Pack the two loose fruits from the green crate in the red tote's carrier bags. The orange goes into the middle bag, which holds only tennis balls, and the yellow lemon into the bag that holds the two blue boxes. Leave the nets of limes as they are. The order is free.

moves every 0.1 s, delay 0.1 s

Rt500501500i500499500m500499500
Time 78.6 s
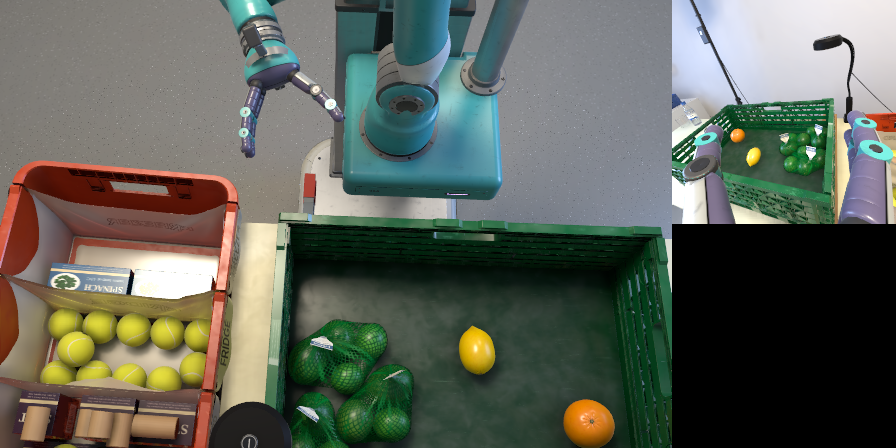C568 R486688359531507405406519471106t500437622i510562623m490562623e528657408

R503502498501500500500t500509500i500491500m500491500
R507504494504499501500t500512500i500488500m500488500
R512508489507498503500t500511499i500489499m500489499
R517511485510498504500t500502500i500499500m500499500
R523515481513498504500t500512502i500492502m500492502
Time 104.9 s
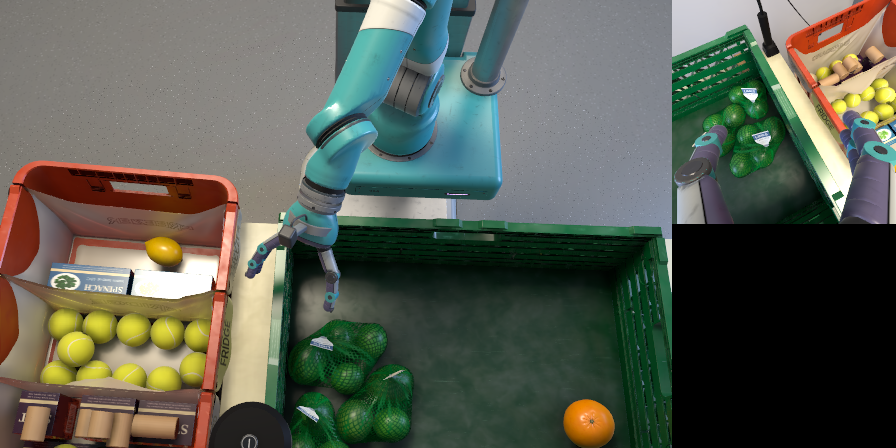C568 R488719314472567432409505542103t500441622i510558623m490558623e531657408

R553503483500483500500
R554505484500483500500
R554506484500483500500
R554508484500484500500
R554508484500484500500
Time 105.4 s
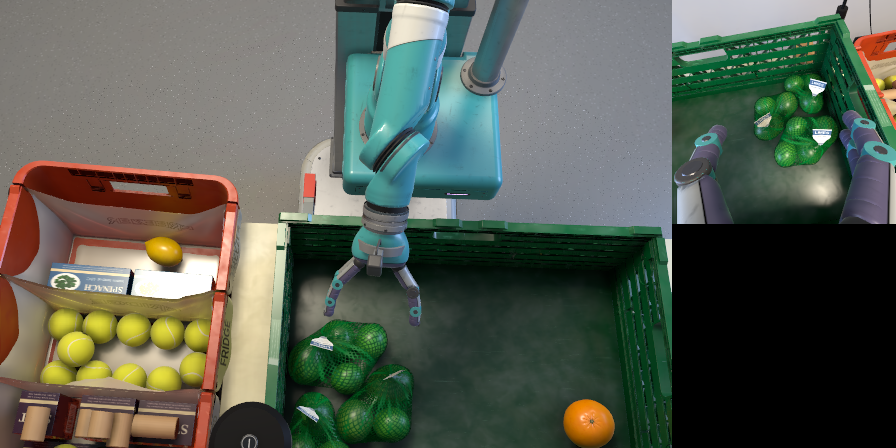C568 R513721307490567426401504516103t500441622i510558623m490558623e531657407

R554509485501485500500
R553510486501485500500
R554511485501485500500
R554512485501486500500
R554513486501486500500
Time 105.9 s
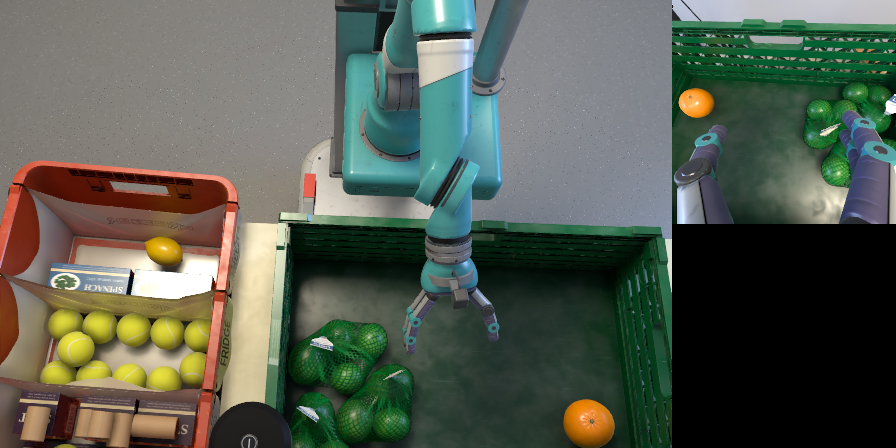C568 R541726299509568427401503489103t500441622i510558623m490558623e532657398

R554513487501486500500
R553514487502487501500
R553516486502487501500
R553518486502488501500
R551519485502488501500
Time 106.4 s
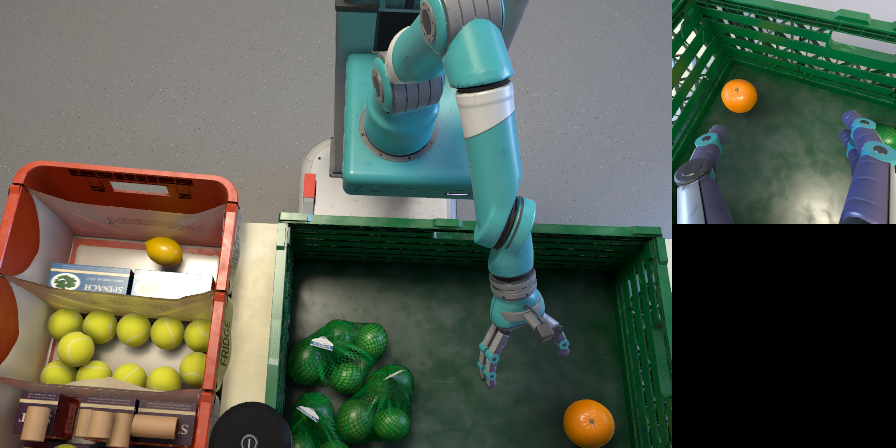C568 R571736291526571435407502465103t500441622i510558623m490558623e538661383

R549522485502488501500
R545526485502488501500
R537528485502489502500
R527527486502490502500
R517523488502493502500
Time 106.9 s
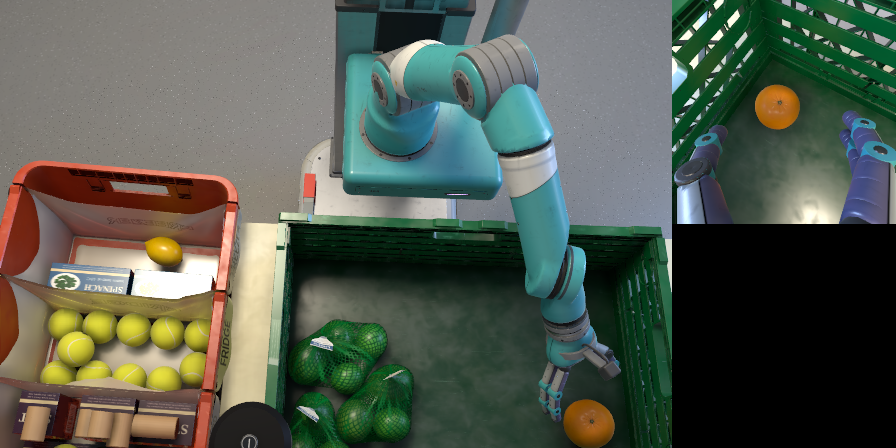C568 R594749283536575444416500446103t500441622i510558623m490558623e549671368

R510518491501495502500
R505510496
R501503499500499500500
R500500500
hold
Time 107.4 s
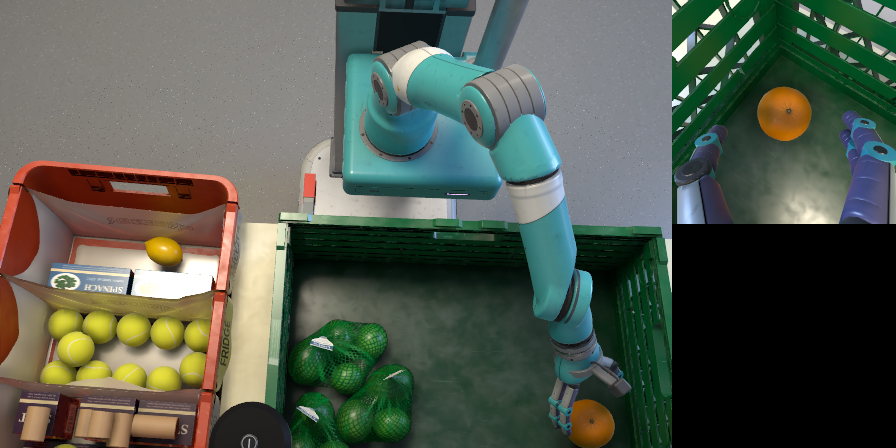C568 R597755280538577448419500441103t500441622i510558623m490558623e553678361

R501501499t500502500
R502506497499501500500t500501500i500499500m500499500
R504512495t500504500i500496500m500496500
R506519492499502500500t500503501i500498501m500498501
R507525490498502500500t500509502i500494501m500494501
R507527489499500500500t500503500i500496500m500496500
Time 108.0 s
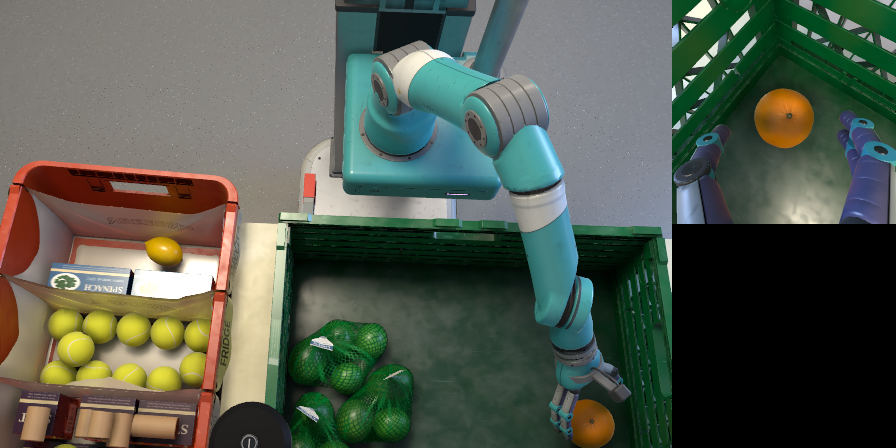C568 R599760278537576446418499443097t500444622i510555624m490556624e555681358

R506526490501499500500i500497499m500497499
R505519492501499500500t500500499i500498499m500498499
R504512495501499500500t500501499i500498499m500498499
R502506497t500502500i500498500m500498500
R501502499t500509501i500492501m500492501
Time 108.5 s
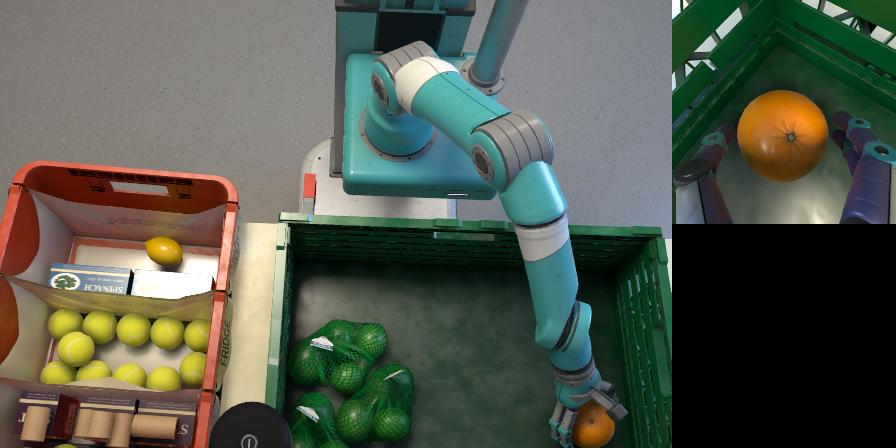C568 R602771274537576447418499442088t500448623i510551623m490551623e558690352

R500499500500499499500t500502500i500497500m500497500
R500499500t500501500i500497500m500497500
R500500500500500500500t500501499i500497499m500497499
Ri500496500m500496500
Rt500504500i500495500m500496500
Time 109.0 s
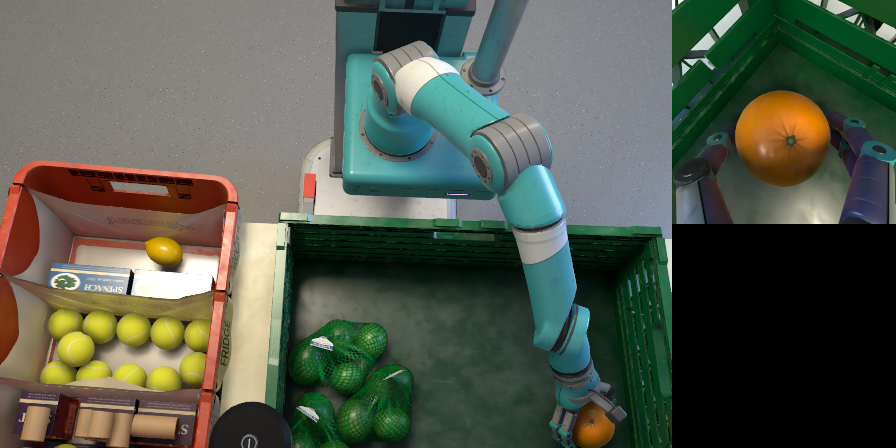C568 R602772273538576448419500441079t500452623i510545623m490545623e558691352

Rt500504500i500495500m500495500
Rt500504500i500495500m500495500
Ri500501500m500495500
Rt500502500i500498500m500498500
Rt500509500i500491500m500493500
Rt500517499i500485499m500487499
Rt500519499i500484499m500485499
Rt500520498i500483498m500483498
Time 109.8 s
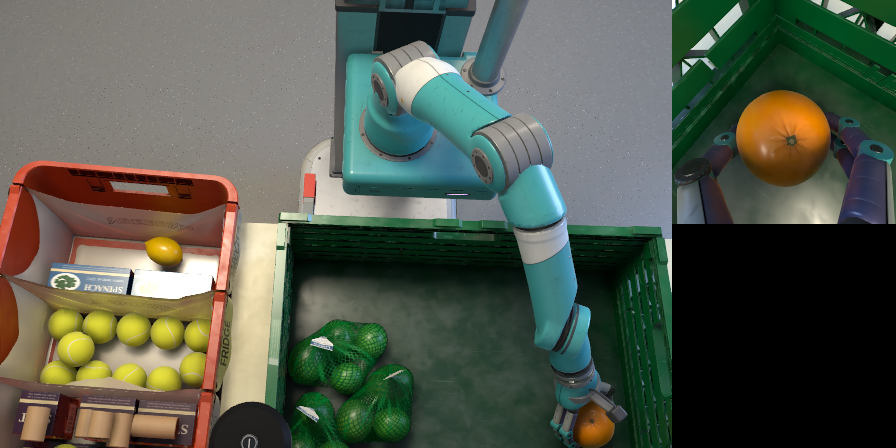C568 R602772273538577448419500441067t500458622i510539623m490538623e558691352

Rt500521497i500483498
hold
Rt500520498
R499498500
R499493501499499500500
R498487502498498501500
R496478504497498501500
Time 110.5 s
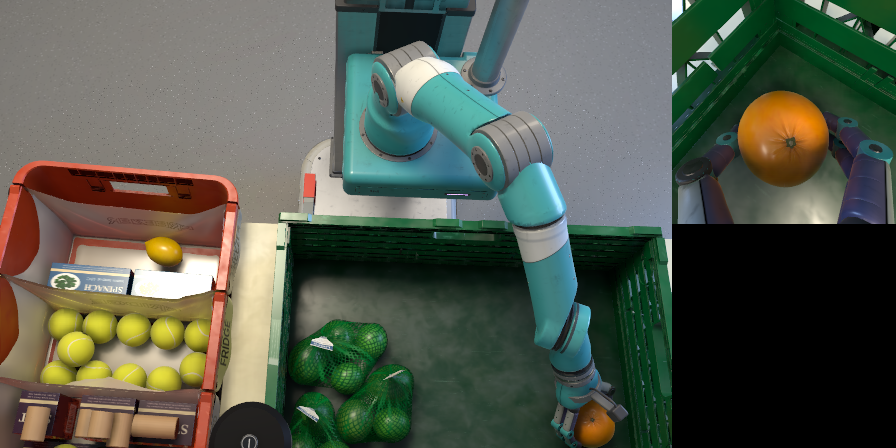C568 R602771273538576448419500441063t500460622i510538623m490537623e558690352

R493470507496498501500
R487461508495499501500
R482458509495501501500
R476463508496504500500
R474471506497506499500
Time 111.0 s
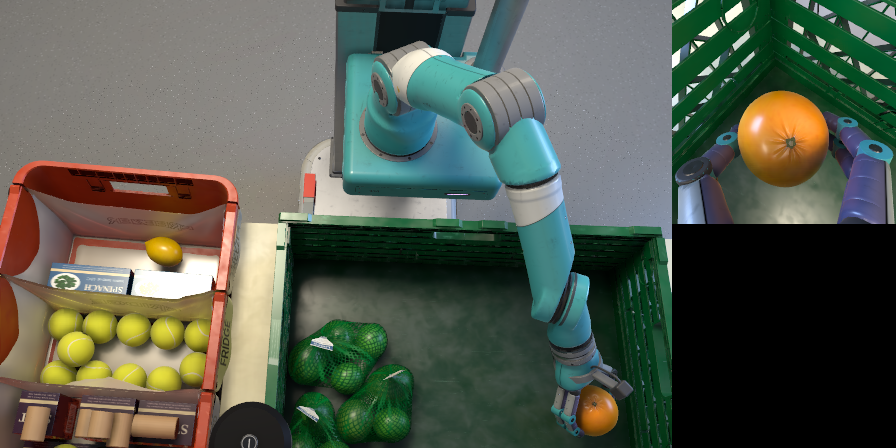C568 R596752277537572442420493440063t500460622i510538623m490537623e553678360

R476479503498506499500
R481486503499504500500
R489494502499502500500
hold
R499500499
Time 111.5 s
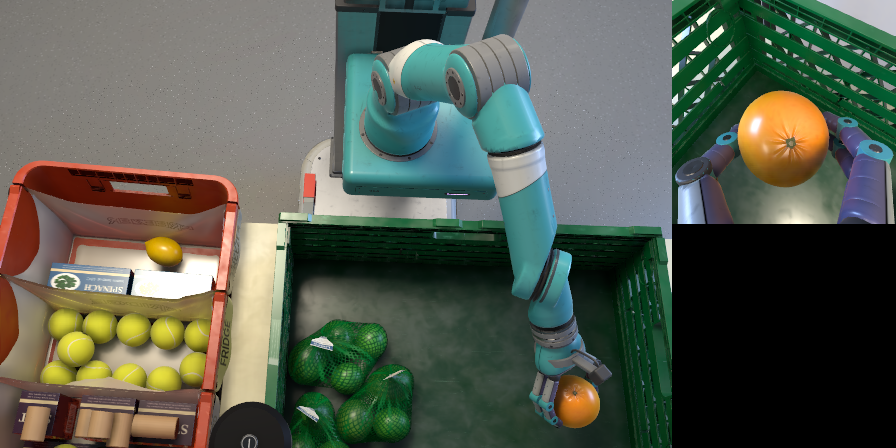C568 R587744279534570437416492447063t500460622i510537623m490537623e547671367

hold
R498499501
R491495502500502500500
R482490502500504499500
R472486503500506499500
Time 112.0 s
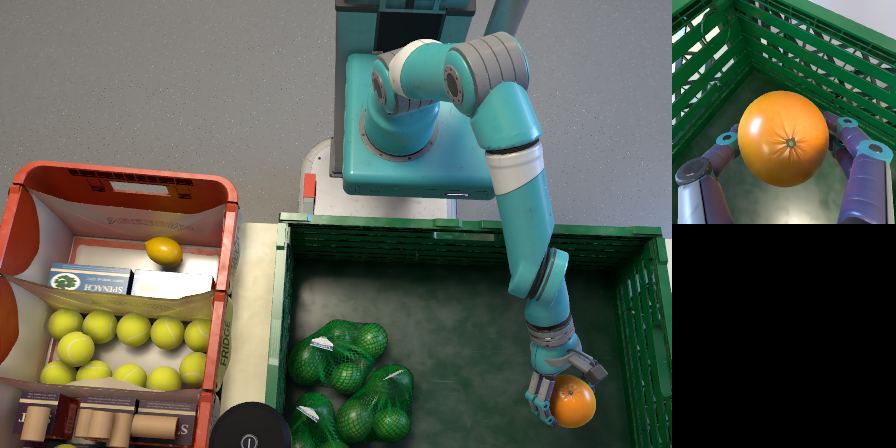C568 R584743279532570436415492448063t500460622i510537623m490537623e546670368

R464484504499508499500
R457482505499510499500
R452482505499511499500
R450482505499511499500
R448483506499512499500
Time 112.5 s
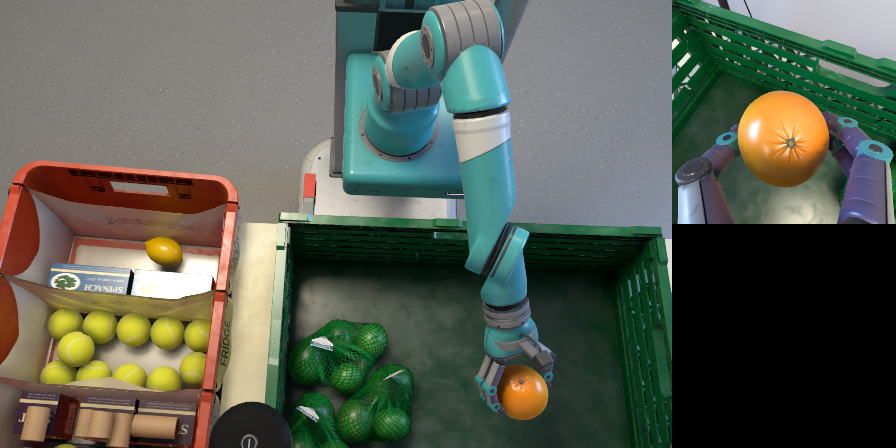C568 R563733281523568430407494463063t500460622i510537623m490537623e538664376

R448484506499512499500
R448484506499512500500
R447485506499512500500
R447486507499512500500
R447487507499512500500
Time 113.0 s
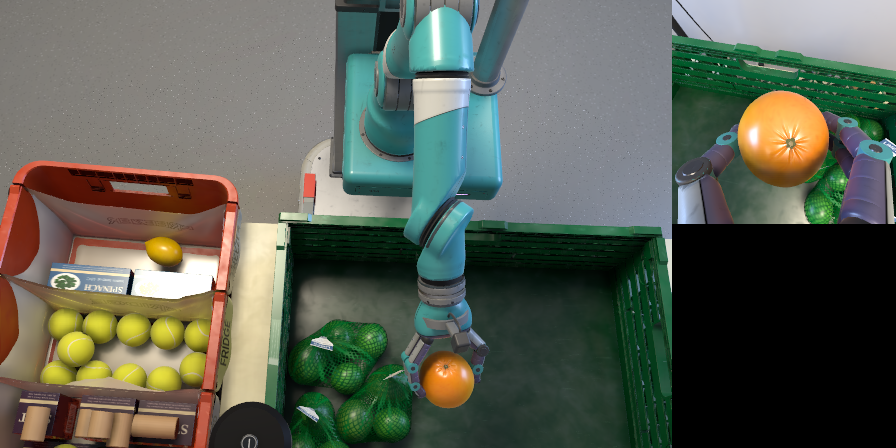C568 R535725284509566425401495484063t500460622i510537623m490537623e531660386

R447487507499513500500
R447488507499512500500
R447489507499512501500
R447490507499512501500
R447491508499512501500
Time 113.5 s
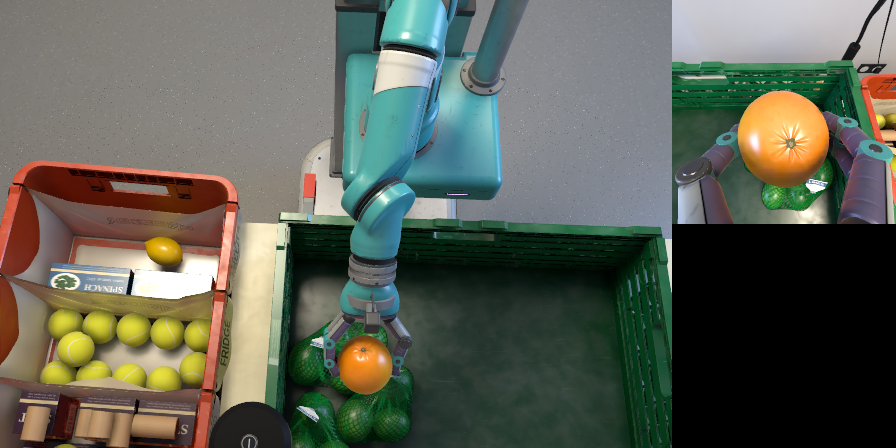C568 R510719288495565424400495503063t500460622i510537623m490537623e527659391

R446493508500511502500
R446495508500511502500
R446499508500511502500
R446503508500511502500
R447509508501510502500
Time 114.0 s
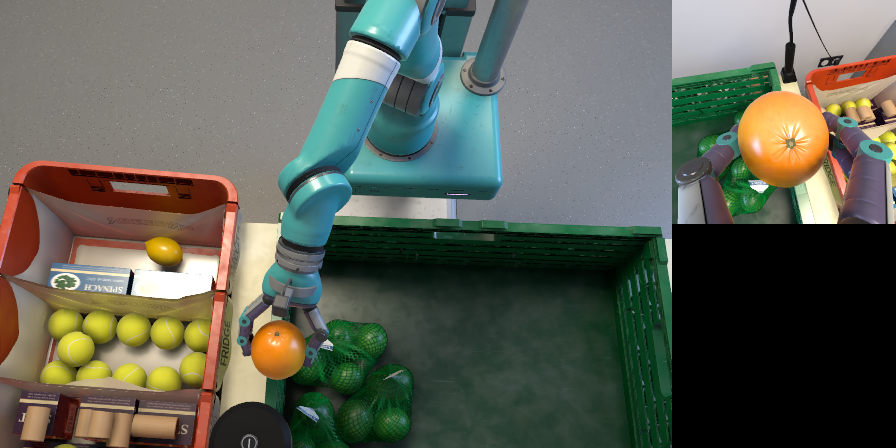C568 R479716292477564426403493524063t500460622i510537623m490537623e522659390

R449515509502510502500
R451520509503509502500
R452524509504507501500
R454528509505506501500
R455531509506505500500
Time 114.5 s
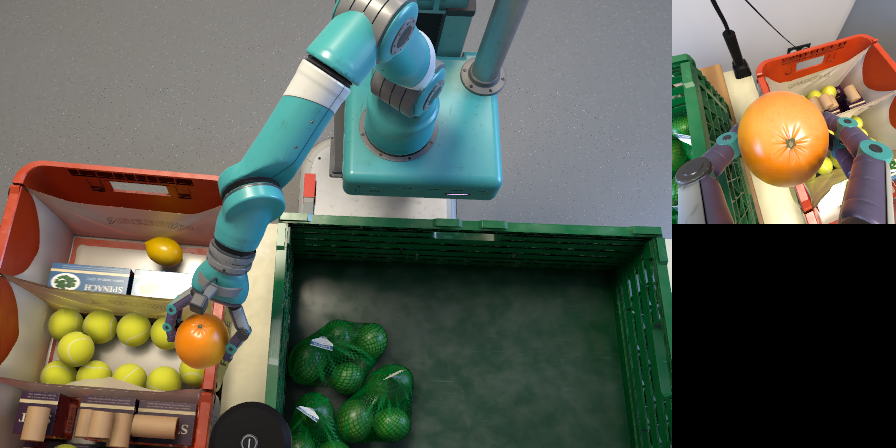C568 R455724297466566433408490537063t500460622i510537623m490537623e512663383

R457533509507503499500
R459535510508501498500
R461536510508500498500
R462537511509499497500
R464538511510497496500
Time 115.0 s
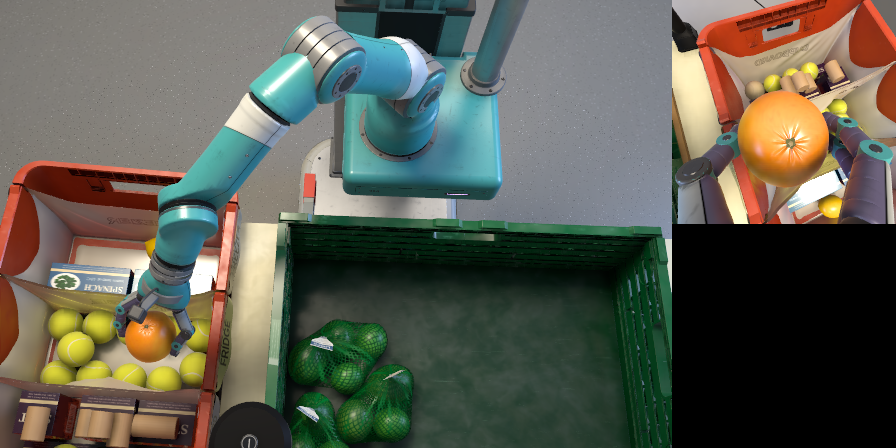C568 R433742302465575444409487539063t500460622i510537623m490537623e496674375

R465539511510497495500
R468540510510497494500
R471541510510496494500
R476540509509496494500
R482537506508497495500
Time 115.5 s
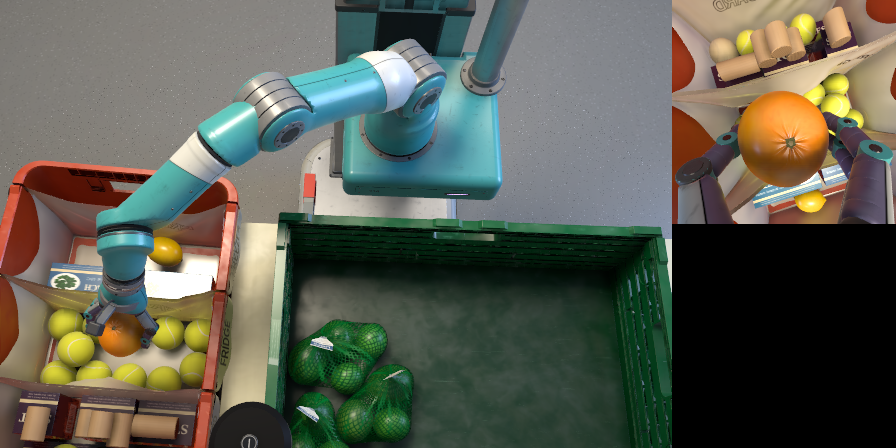C568 R414766308479589459405491530063t500460622i510537623m490537623e479695369

R489532504507497496500
R494526502506497498500
R497519500504498499500
R499512499503499499500
R499506499
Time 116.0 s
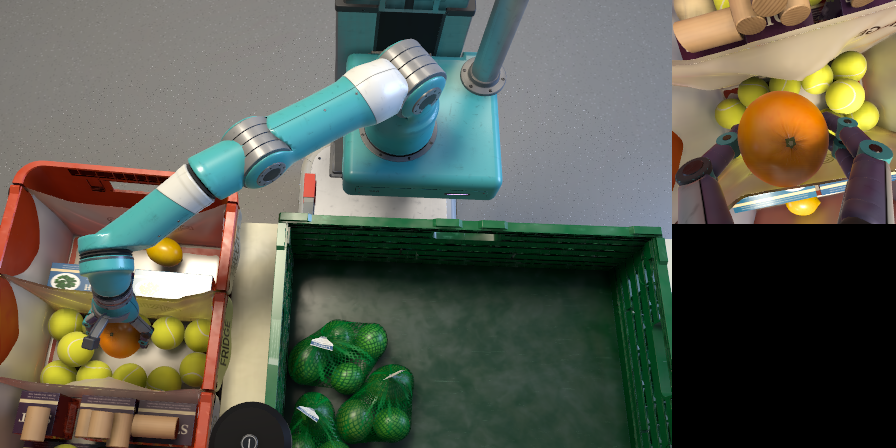C568 R409781310486594468403494525063t500460622i510537623m490537623e471718366

R500502500
hold
hold
hold
R500502500e500503500
R500508500e500509500
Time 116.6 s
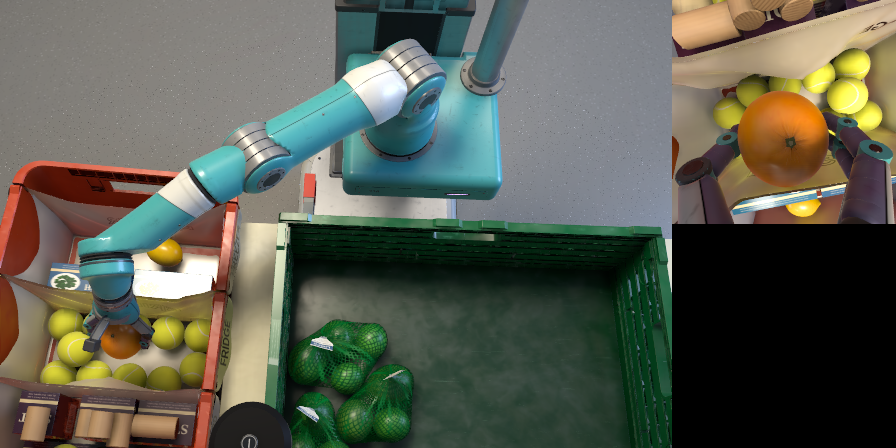C568 R409782310486594469403494525063t500460622i510537623m490537623e471721366

R500516500e500516500
R500522500e500520500
R500524500e500521500
R500520500e500518500
R500515500e500515500
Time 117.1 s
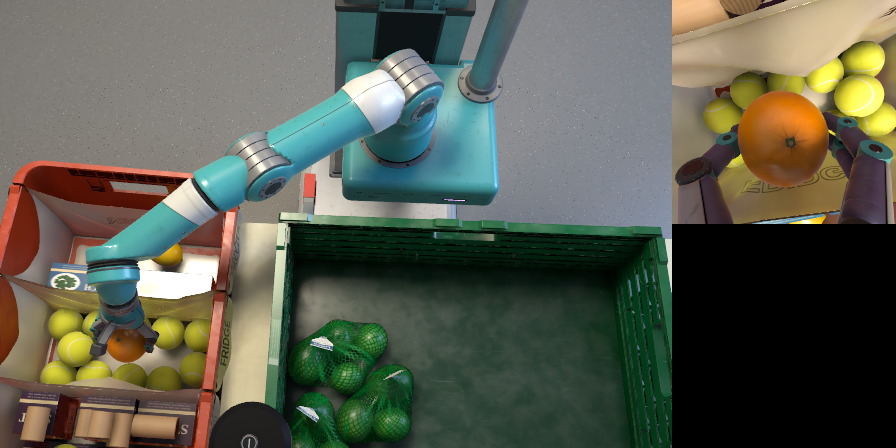C568 R409790310486594469403494525063t500460622i510537623m490537623e471730365

R500514500e501514501
R500515500e501516501
R500517500e500518500
R500516500e501517501
R500518500e501518501
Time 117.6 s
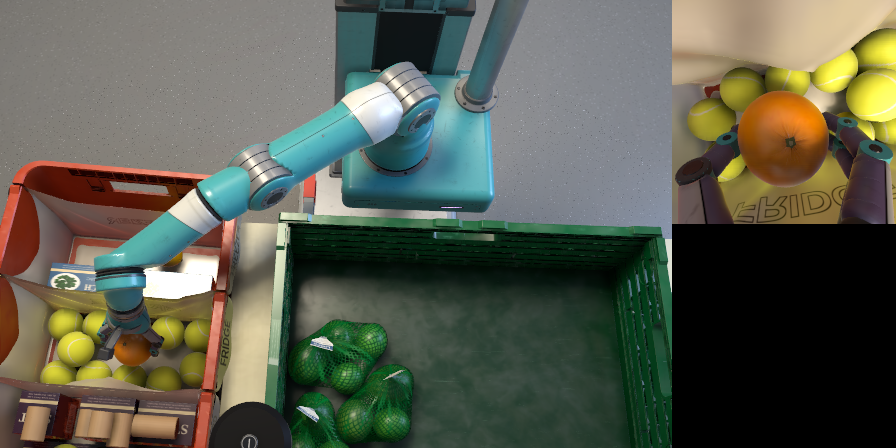C568 R409800310486594469403494525063t500460622i510537623m490537623e471739365

R500517500e501518501
R500518500e501519500
R500519500e501519501
R500519500e501519501
R500518500e501518501
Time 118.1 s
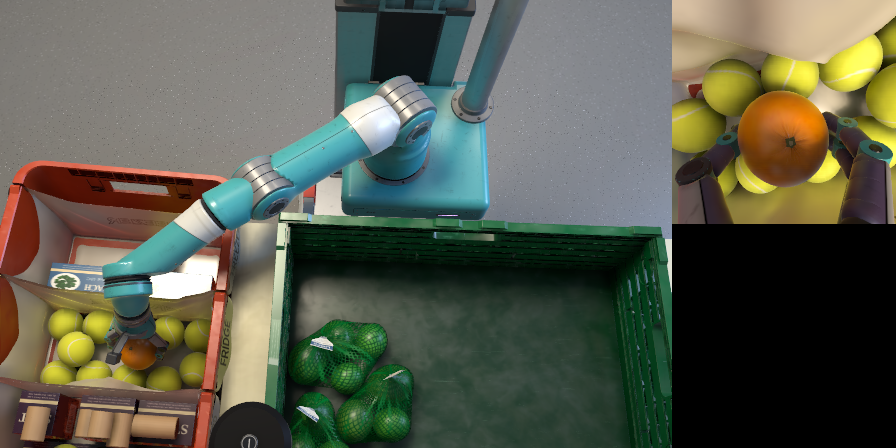C568 R409810310486594469403494525063t500460622i510537623m490536623e471749365

R500515500e501517501
R500510500e501513501
Re501508500
hold
hold
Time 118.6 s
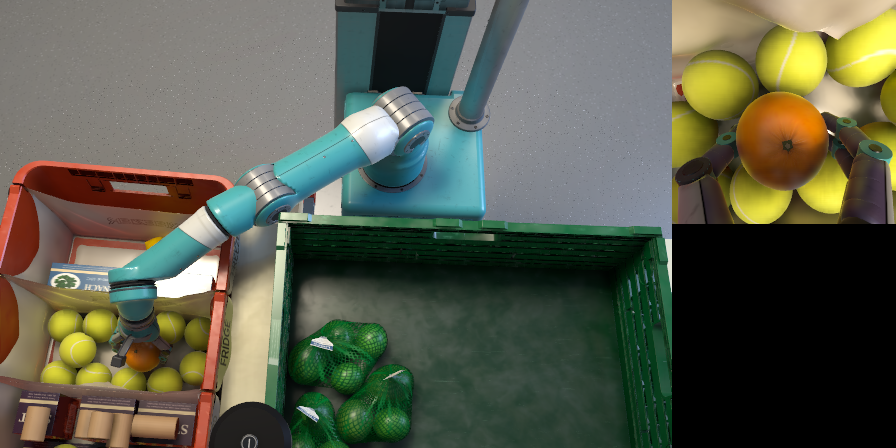C568 R409816310486594469403494525062t500460622i510536622m490536623e471756365

hold
Rt500510500i500493500m500493500
Rt500501500i500499500m500500501
Rt500499500i500501500m500502500
Rt500498500i500503500m500503500
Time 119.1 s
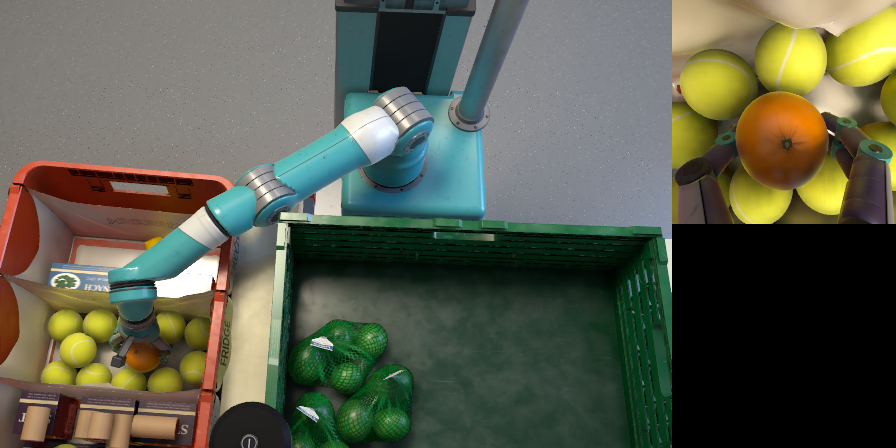C568 R409816310486594469403494525064t500458622i510537623m490536623e471756365

Rt500497500i500504500m500503500
Rt500493500i500509500m500509500
Rt500491500i500510500m500510500
Rt500493500
Rt500499500
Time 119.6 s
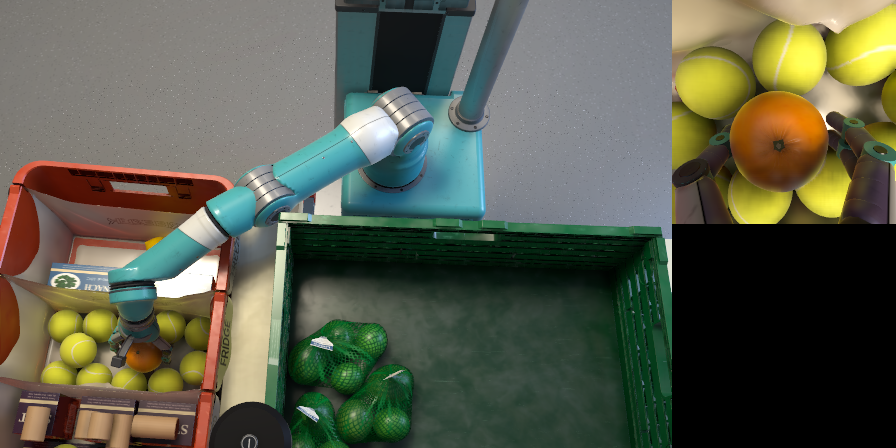C568 R409816310486594469403494525080t500451622i510545623m490545623e471757365

Rt500502500i500501500
hold
Rt500501500
R500497501
R501491501499498499500
R501483502497497498500
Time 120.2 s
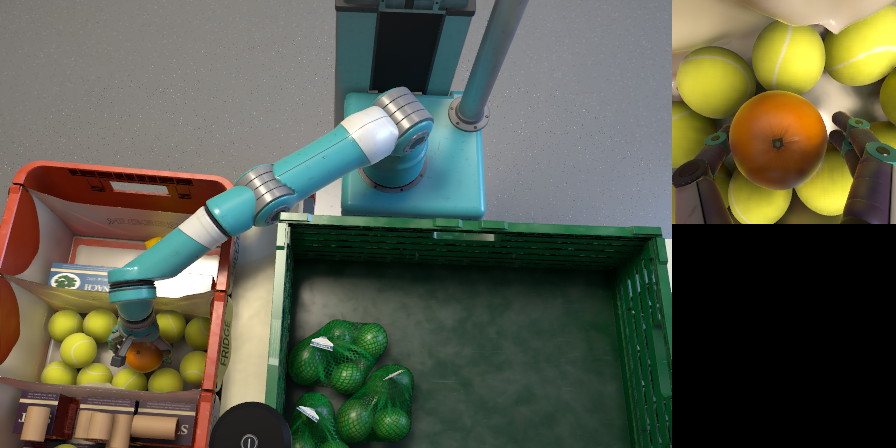C568 R409816310486594469403494524084t500450622i510549623m490548623e471756366

R501475504496496498500
R502466507495495498500
R503458508493494497500
R504454509493494497500
R505452510494496499500
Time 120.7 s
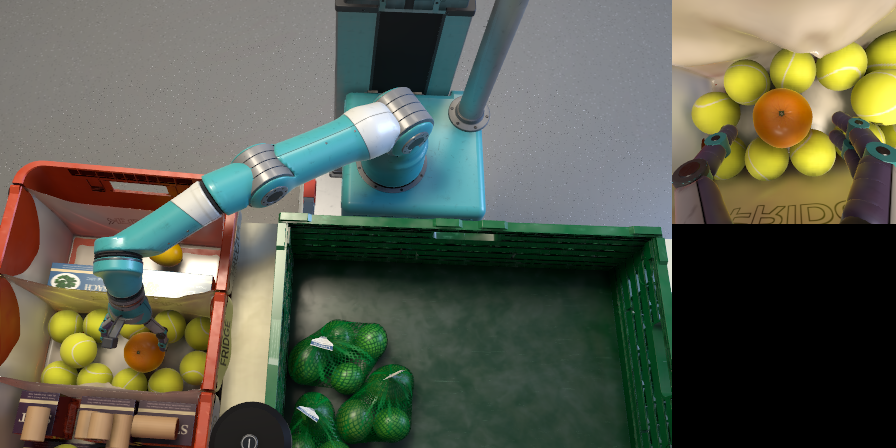C568 R410798313493591459401500516084t500450622i510549623m490548623e470746370

R507451510494497501500
R509450510495498502500
R510451509496500503500
R511451509496502504500
R513451510497503505500
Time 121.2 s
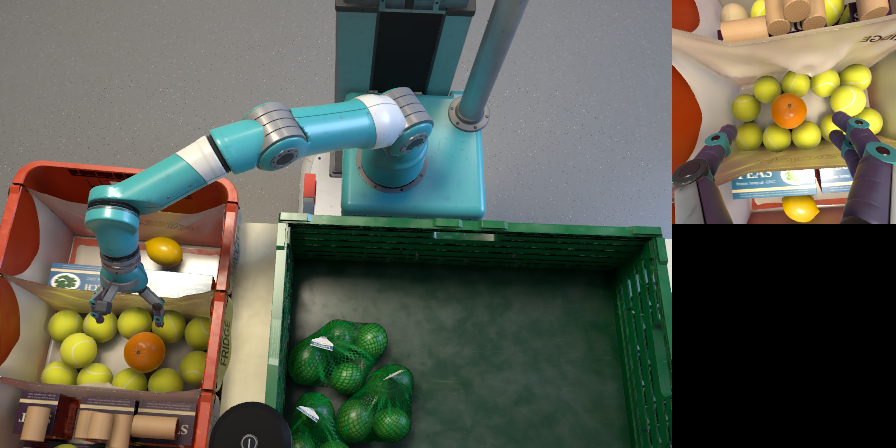C568 R415772318491586450401497513084t500450622i510549623m490548623e476726377

R514452510497504507500
R515453510497504507500
R515455510497505508500
R514460509497505508500
R513466508498504507500
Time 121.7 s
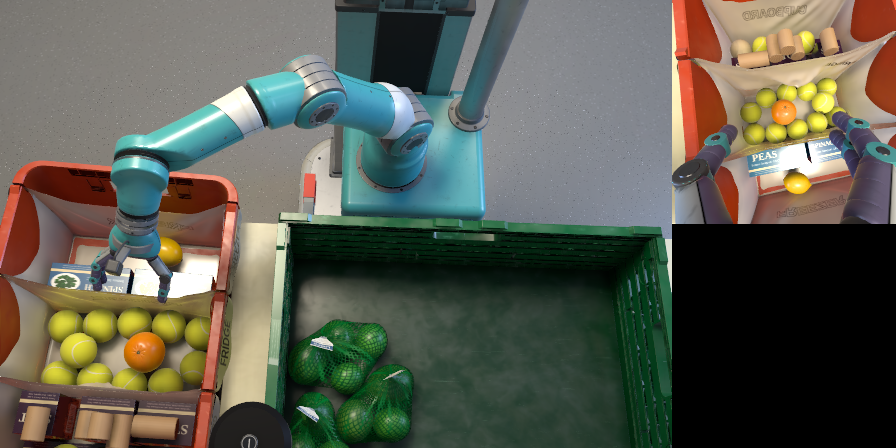C568 R422747323475581446404485522084t500450622i510549623m490548623e491707385

R510474506498503505500
R507482504498503503500
R503490502499502502500
R501496501
hold
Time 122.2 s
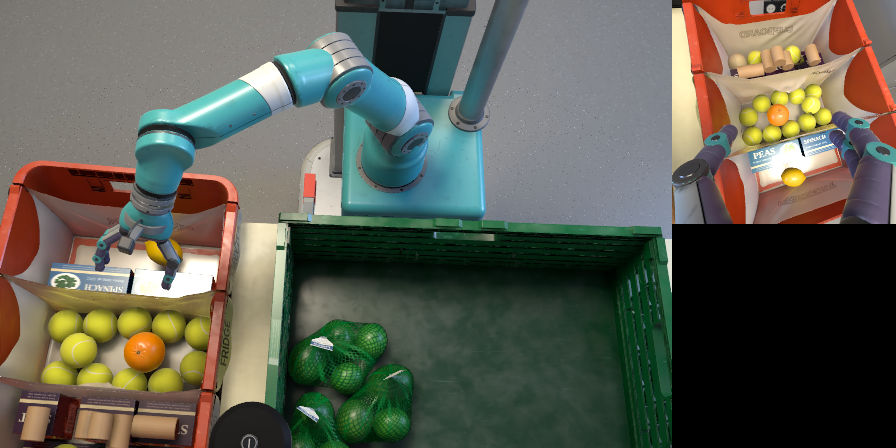C568 R426736325467577445406478527084t500450622i510549623m490548623e501700390

hold
hold
hold
hold
hold
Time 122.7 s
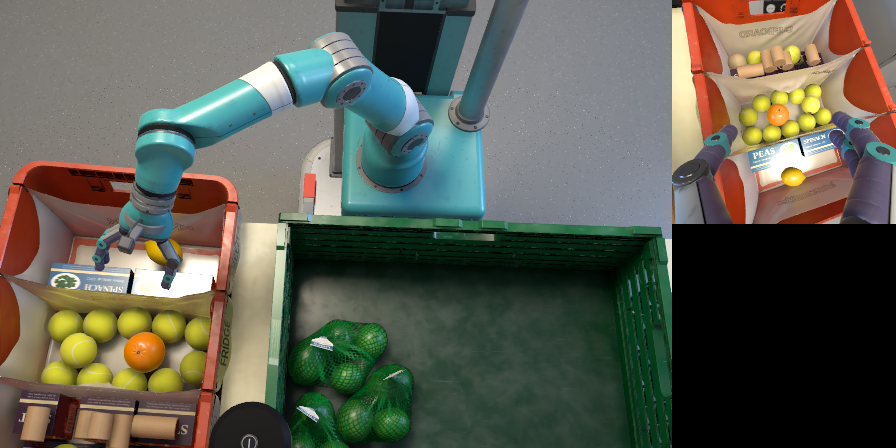C568 R426736325467577445406479527084t500450622i510549623m490548623e501700390

hold
hold
hold
hold
hold
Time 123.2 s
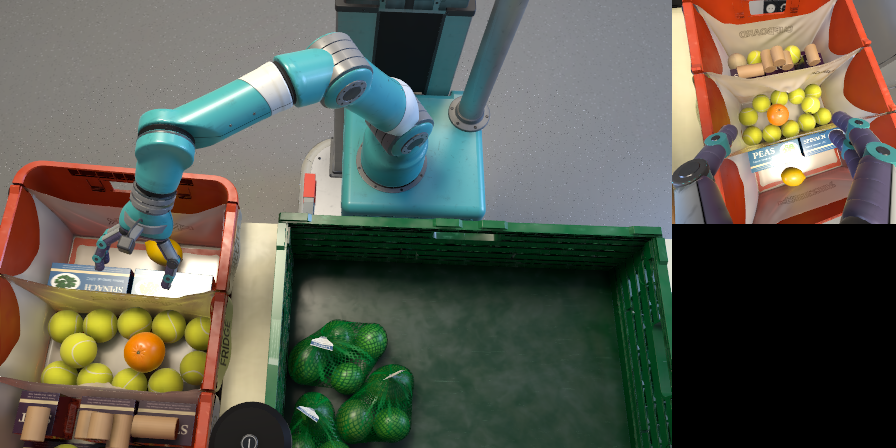C568 R426736325467577445406479527084t500450622i510549623m490548623e501700390

done
